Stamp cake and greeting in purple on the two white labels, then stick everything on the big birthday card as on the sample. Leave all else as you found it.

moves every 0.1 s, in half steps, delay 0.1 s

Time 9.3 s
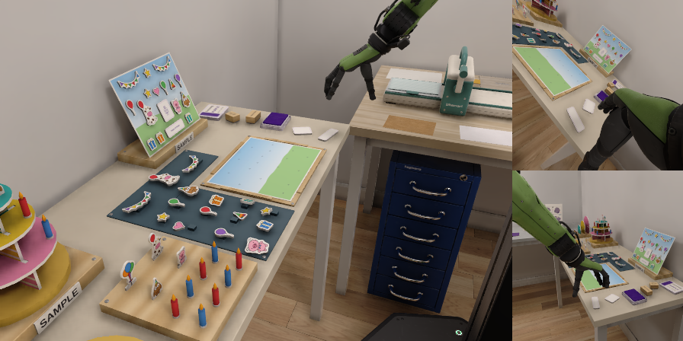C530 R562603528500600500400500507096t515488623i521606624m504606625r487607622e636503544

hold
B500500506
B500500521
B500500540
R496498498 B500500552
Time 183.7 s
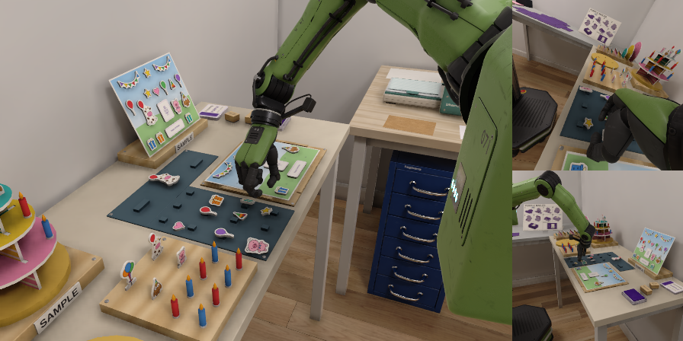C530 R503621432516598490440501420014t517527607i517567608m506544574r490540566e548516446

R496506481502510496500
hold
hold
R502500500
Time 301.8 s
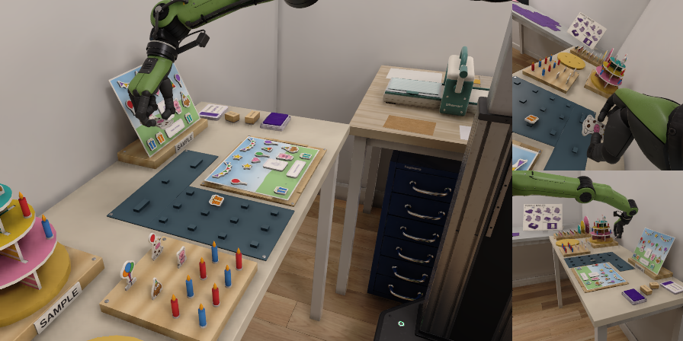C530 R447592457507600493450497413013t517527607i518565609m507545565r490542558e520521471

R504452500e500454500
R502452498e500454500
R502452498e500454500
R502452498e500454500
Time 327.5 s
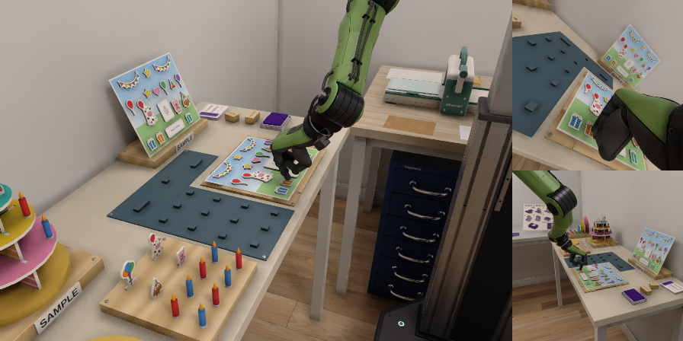C530 R517623454505599514413498549000t521544580i517548624m506543575r490540566e561532490

R500502500500500500500
R500502500
R500502500i499504502
hold
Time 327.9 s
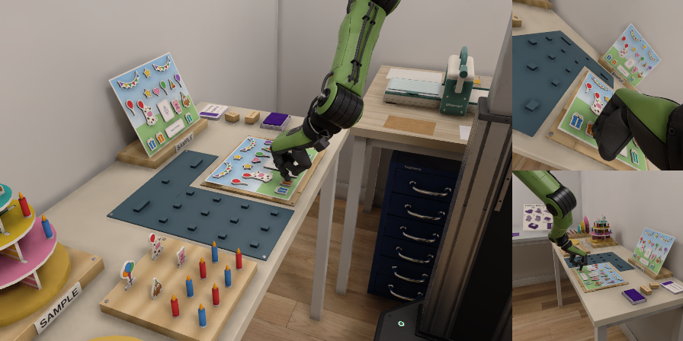C530 R517624454506599513413498549000t521544580i517548624m506543575r490540566e562532490

R500504500i499503501
R498504502500500500500i500501500
hold
Ri500502501
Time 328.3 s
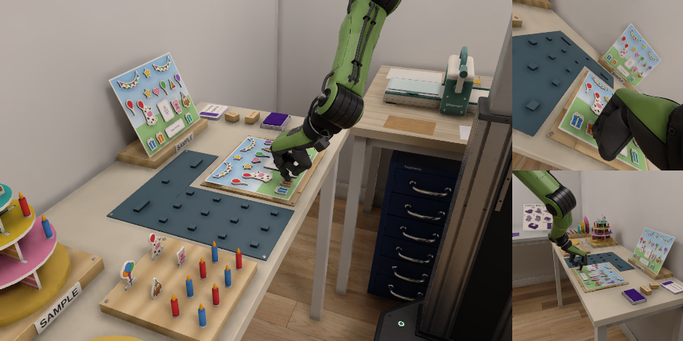C530 R517624454506599513413498549000t521544580i517548624m506543575r490540566e562532490

R500504500i500499500
Ri499502501
R500500500i500500499
R498494498
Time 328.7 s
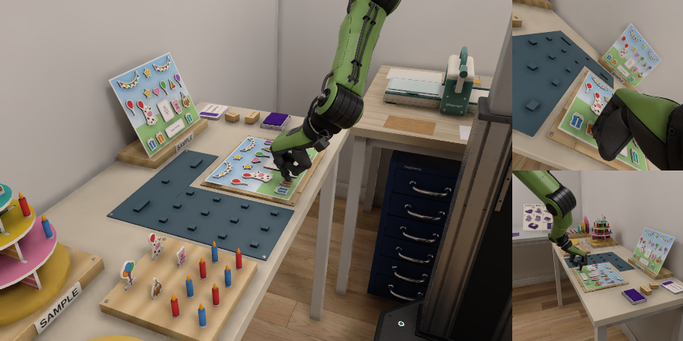C530 R517624454506599513413498549000t521544580i517547624m506543575r490540566e562532490

R493490487i500498499
R491490475500500502500i500501501
R486496460500500500500
R485502456500500498500
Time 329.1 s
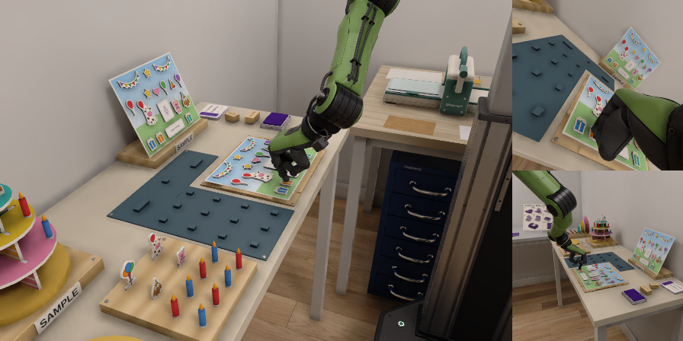C530 R515622451505599513413498549000t521544580i517548624m506543575r490540566e561533489

R489506471
R495506489
R500504500
R502502502
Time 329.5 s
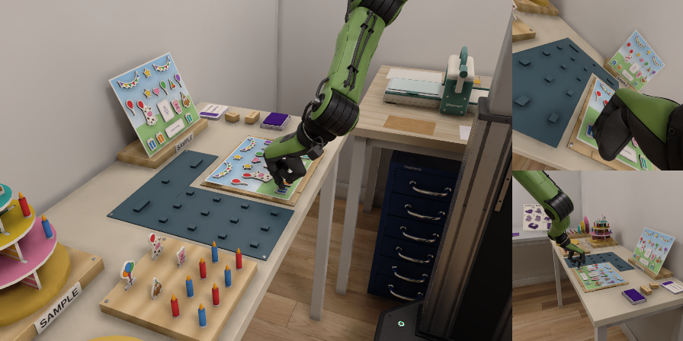C530 R513623445506599513413499549000t521544580i517548624m506543575r490540566e561536484

R502502502498500500500
R500504500
Ri500501500
R500504500i500501500
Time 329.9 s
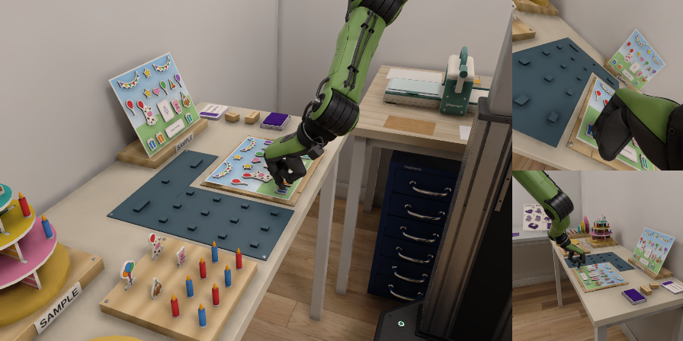C530 R514623446506599513413499549000t521544580i517547624m506543575r490540566e561536484

Ri499501501
Ri499503501
hold
Ri499502501
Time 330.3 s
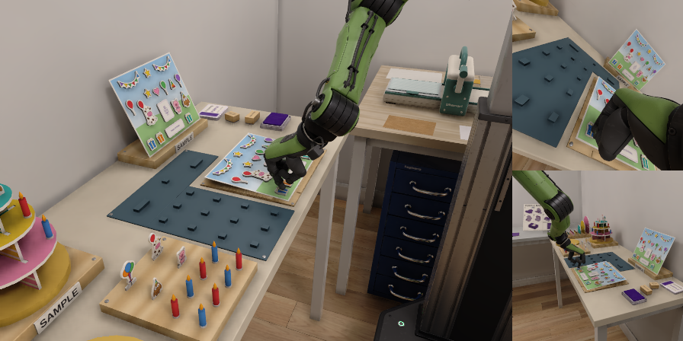C530 R514624445506599513413499549000t521544580i517548624m506543575r490540566e561536484

Ri499503501
Ri500501500
Ri500500499
R500502500i500501500
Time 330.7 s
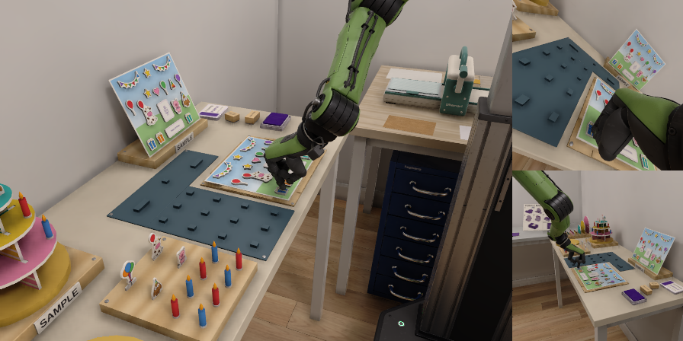C530 R514624446506599513413499549000t521544580i517546624m506543575r490540566e561536484

R500498500i500501500
R497492506502500502500i500501500
R486488517504500504500i500501500
R474490531503500506500i500501500
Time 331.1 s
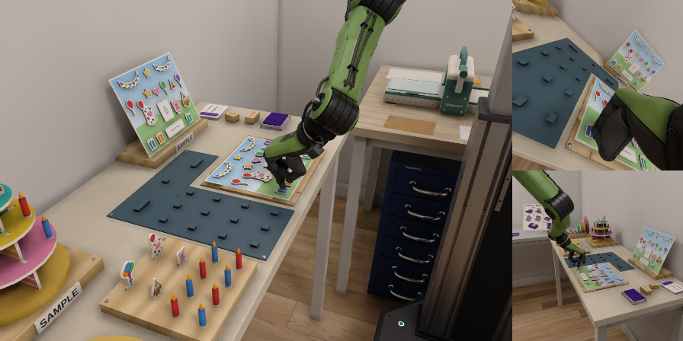C530 R513623446505599513413498549000t521544580i518545624m506543575r490540566e560536484

R461494544503498508500
R456500551505498509500i499503501
R454504553505500507500
R461506542504500504500i500502501
